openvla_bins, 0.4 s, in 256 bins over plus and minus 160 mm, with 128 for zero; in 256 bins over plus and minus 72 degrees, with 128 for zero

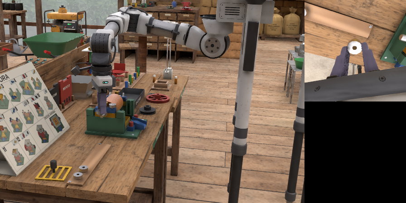R -172 24 1360, -3 95 30, -33 -29 90, 25. Base. Camera 1399, 2 -95 -30

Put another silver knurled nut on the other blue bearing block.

143 89 205 129 113 123 0 128 128 128
